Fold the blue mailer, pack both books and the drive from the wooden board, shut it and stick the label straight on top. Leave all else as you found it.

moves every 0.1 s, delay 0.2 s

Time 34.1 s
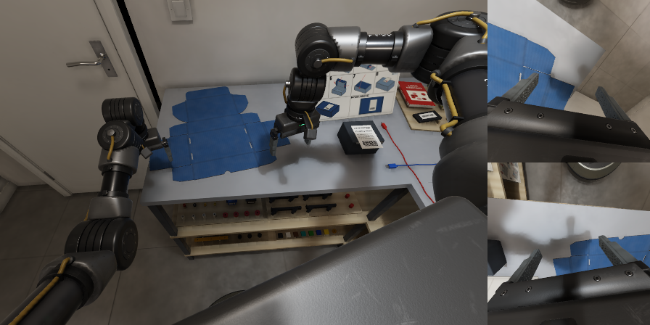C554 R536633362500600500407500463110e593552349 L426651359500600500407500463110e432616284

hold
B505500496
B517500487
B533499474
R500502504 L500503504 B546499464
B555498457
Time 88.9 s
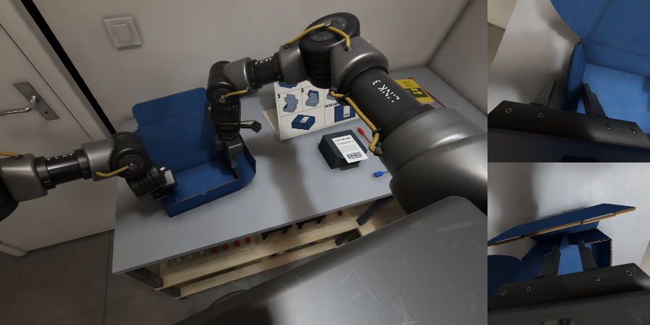C554 R490654365501600497541497409035e541556355 L432664346482589541591499541050e393578294

L502505502500500500476
L504508503500500500463
L502508502
L498506501499500500465
L495504500
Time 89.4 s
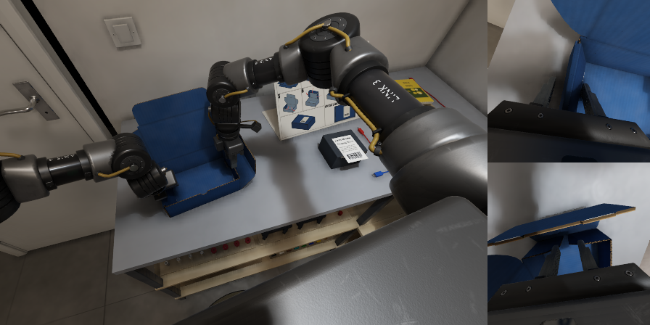C554 R490654365501600497541497409035e541556355 L433664346482589542591499541049e394579294

L496502500
hold
L499503502
L499506502
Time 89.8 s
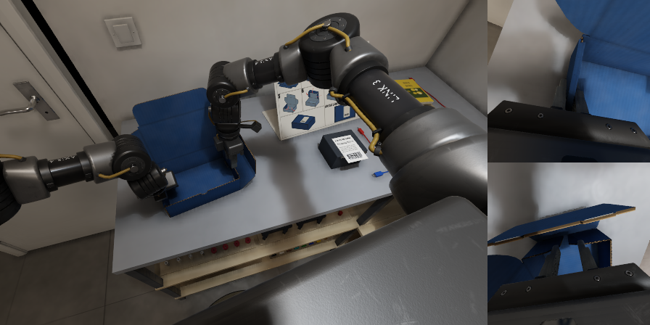C554 R490654365501600497541497409034e541556355 L433666346482589541591499541010e394580294

L499511502
R500511501 L500515502
L500519502
L500521502
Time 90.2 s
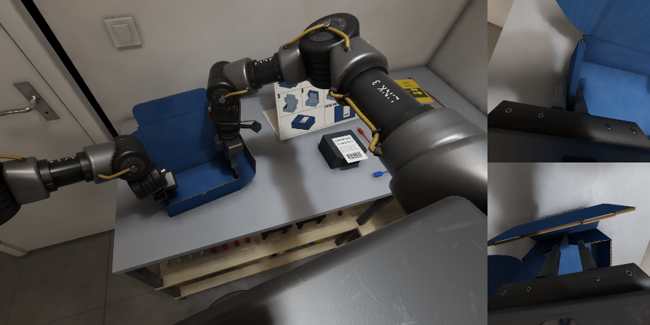C554 R490654365501600497541497409034e541556355 L432666346482589542591499541009e393580294

L500522502
hold
L499520503502501500511
L499519503502501501500
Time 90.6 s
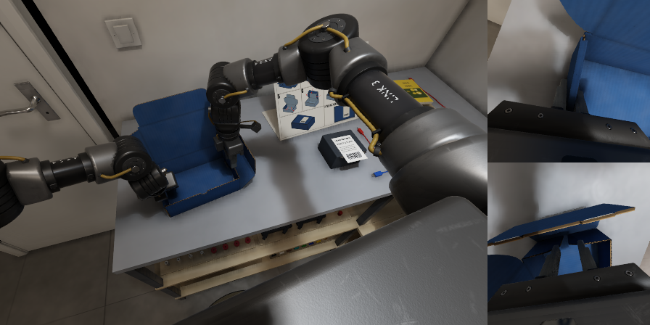C553 R490654366501600497541497409034e540556356 L432667347482590540591500542009e394581295

hold
hold
L498514505505500502530
L497500505
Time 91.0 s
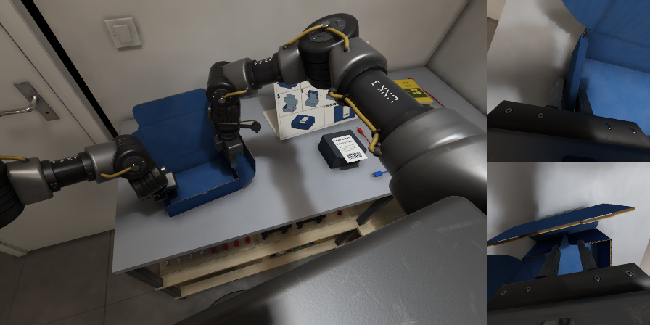C553 R490654365501600497541497409034e540556356 L432668346484591537591500541020e394581294

L497487505
L497486505
hold
hold
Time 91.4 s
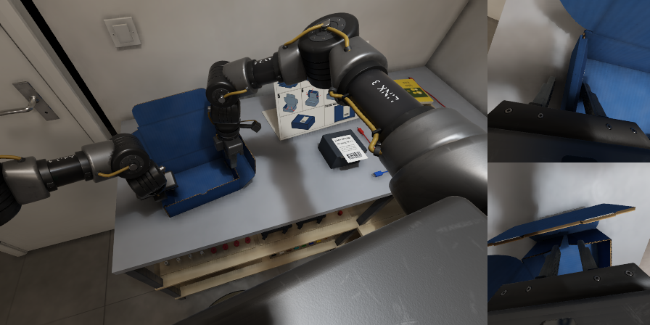C554 R490654365501600496541496409034e541556355 L433667345484591537591499541050e393580294

hold
hold
R501512501498500499496 L502504503500500501475
R500512502497500499490 L504507503500500501463
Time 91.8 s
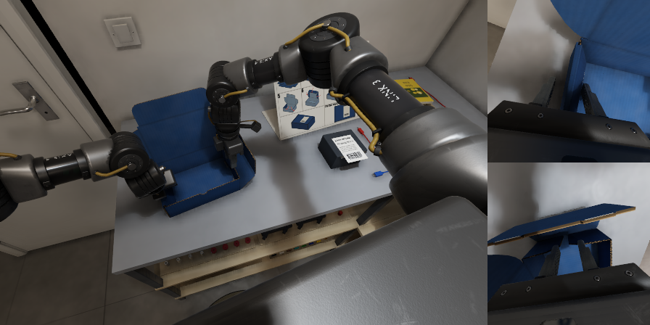C554 R490654365501600497541497409035e541556355 L432664346482589541591499541050e393579294

R500513502496500498500 L502507502
R500511503496500498492 L498505501500500500460
R499501501500500500500 L499499502500500500466
R500501501500500500505
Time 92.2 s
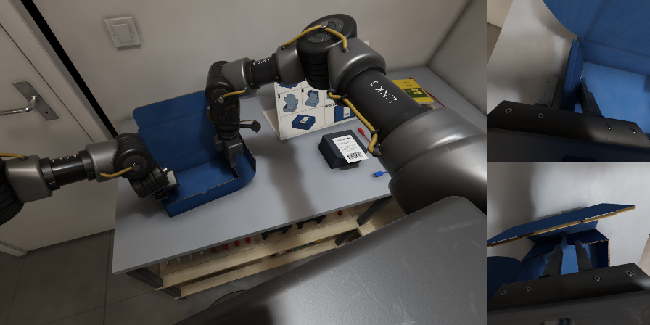C554 R490654364502600494541494409025e540556354 L433665346481589541591500541033e395580294

L503499502
hold
hold
hold
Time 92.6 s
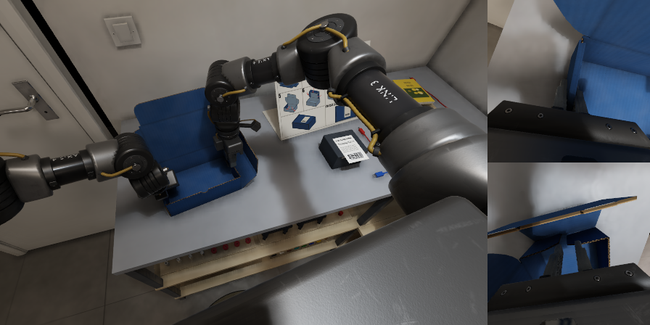C554 R490654364502600494541493409026e540556353 L433665346481589541591501541008e395579293

hold
hold
R502495503503500501534
R504489504505500502540
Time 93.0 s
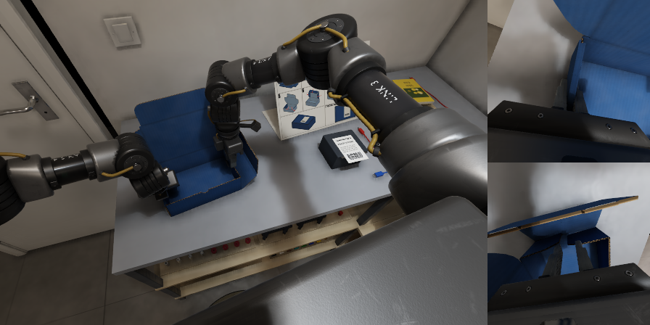C554 R490654364502600494541493409026e540556354 L433665346481589541591501541008e395579294

R503490504505501502540
R502495501502501501540
R500500500501500500540
R500500500500500500527
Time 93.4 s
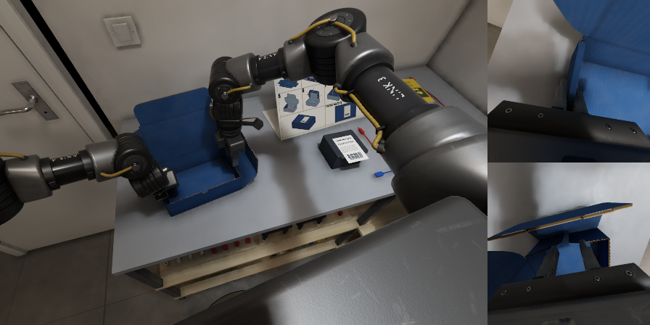C554 R491652365501600498541498409040e544554354 L433665346481589541591500541008e395579293

hold
hold
hold
R500501500
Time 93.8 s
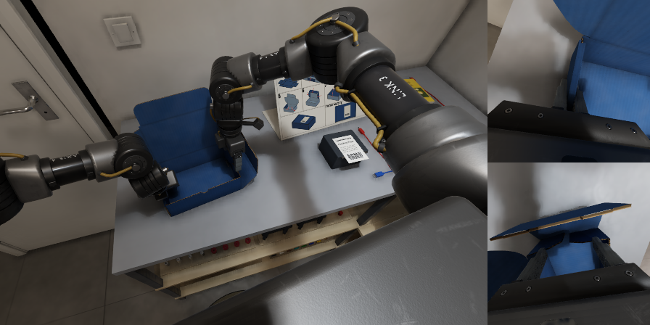C554 R491651365500600499541499409087e544554354 L433665346481589541591500541008e395579293

R500504500501500500500
R500508501 L500500500500500500510
R500509501501500500500 L501500500500500499504
R500508500501500500495
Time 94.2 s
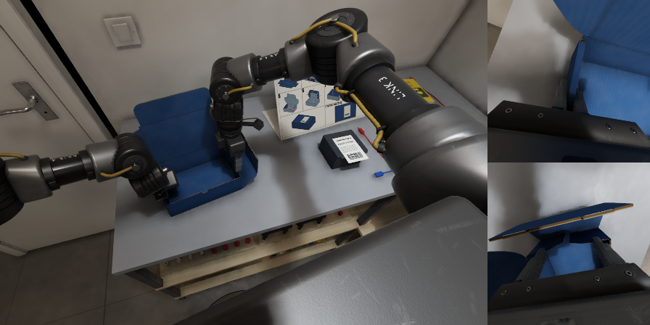C554 R491652365500600500541500409088e544554354 L433665346481589541591500541008e395579293

R501509499
R501510497499500500492
R502511496
R503511495
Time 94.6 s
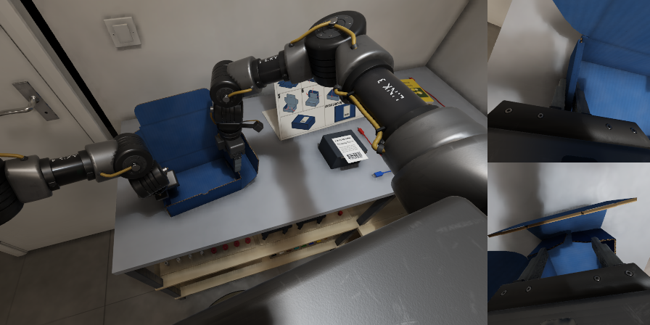C554 R490653366499600502540503409079e544555355 L434665346482589541591500541012e395580294

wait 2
R503511495
R503511495498499499494
R503511496
R502511497498500499488
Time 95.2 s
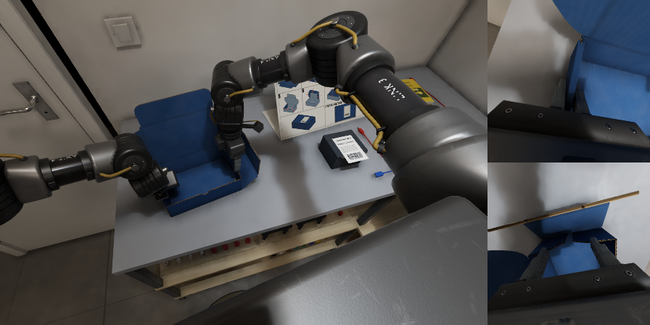C554 R490653366499600503540503409079e544555355 L434665346482589541591499541012e394580293

hold
L500501501500501500494
L500501501500501500488
hold
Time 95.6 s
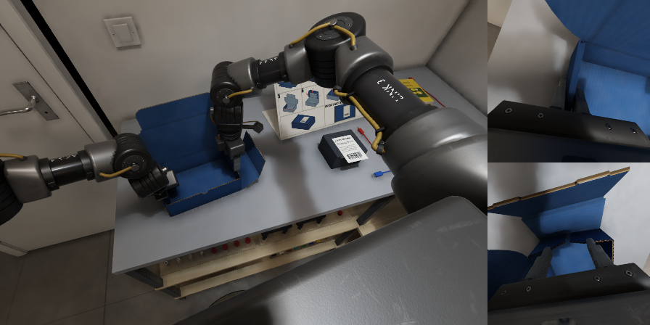C554 R491653365499600501541501409066e544556355 L433665346482589541591499541012e394580294

R501509502
L501500501500500499500
hold
L501501501500500499510
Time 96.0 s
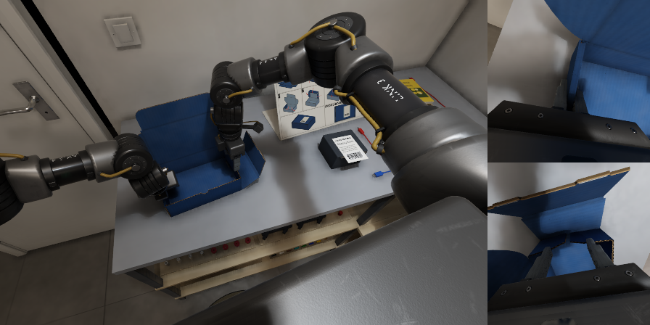C554 R491653365500600501541501409066e544556355 L433665346481589541591500540008e395580294

L501505502
L501510502
L499514501500500499492
L498516501
L498518501
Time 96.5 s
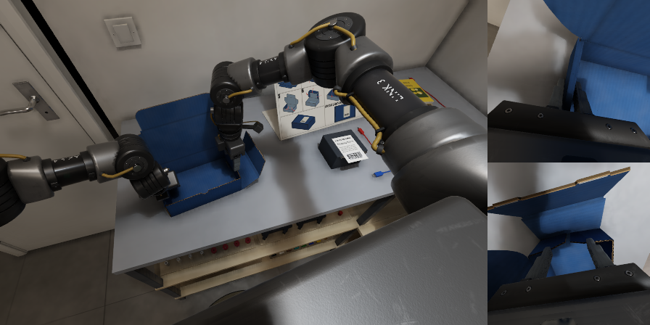C554 R490654366499600501541501409066e544556355 L434666347482589541591500540018e395580294

L497519501
L498520502
R501509502499500499500
L498520502501501501496
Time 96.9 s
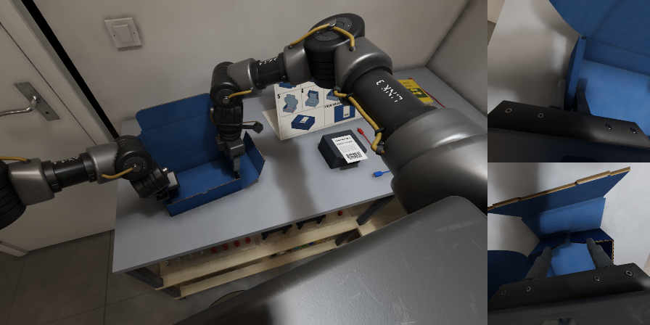C553 R490654366499600501541501409066e543556356 L434668347483590540591499541014e394581294

R499503504500500500500 L499503504500500500505
hold
hold
hold
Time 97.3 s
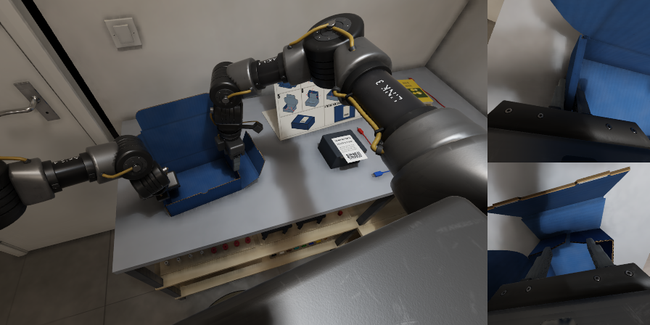C553 R490653366500600501541501409066e543556356 L433668347483591538591499542012e395581294

hold
L500507501504501502500
L500510501505501503500
L500513501
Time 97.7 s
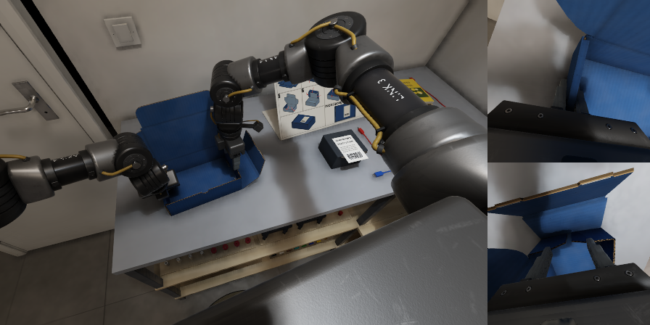C554 R490653366499600502541502409066e544556355 L434667347483591538591499542010e395581294

L500516500504502502510
L500516500
hold
hold
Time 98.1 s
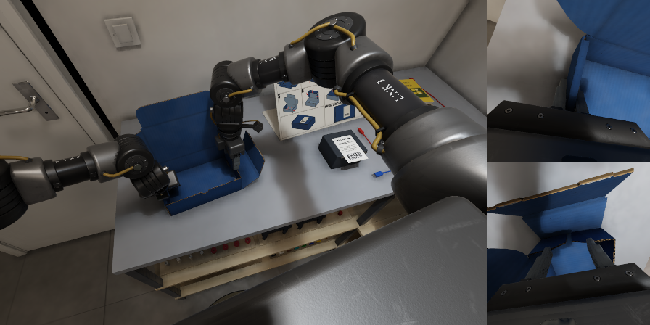C554 R490653366499600502541502409067e543556355 L433668347482590540591500542010e395581294

R499501502 L499501502500500500500
hold
L499501504
hold
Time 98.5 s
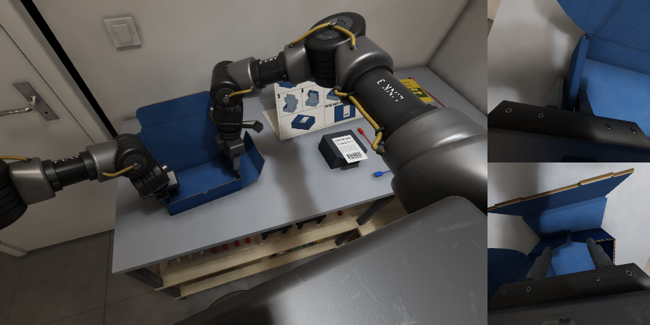C554 R490653366499600502541502409066e543556355 L434668347484591538591499541020e395581294

hold
hold
hold
L499502499501500501530
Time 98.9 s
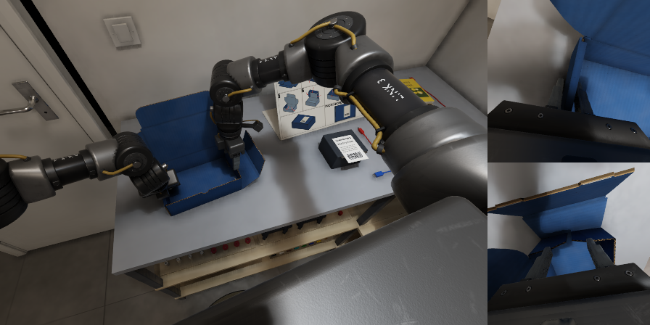C554 R490653366499600501541502409067e544555355 L434668347484591538591499541020e395581293

L499498499502500501500
L499494498504501502500
L498491498505501503500
L498490499504500503500
L499493500
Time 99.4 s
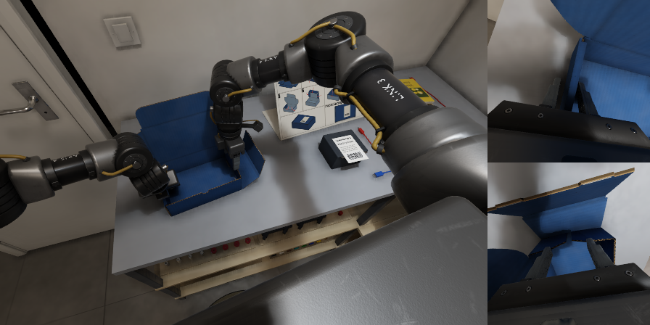C554 R490653366499600501541501409066e544555354 L434667346483590539591499541039e395581293

hold
hold
hold
hold
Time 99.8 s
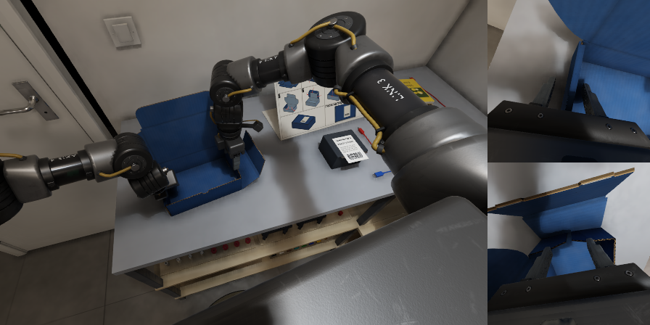C554 R490653366499600501541501409066e544555354 L433664346481588543591500541050e394579293

L500500500
L501499499
hold
hold
L500500500
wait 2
R503482498501495502493 L503503495495501498474
R506464498502488505500 L506506489490501495500
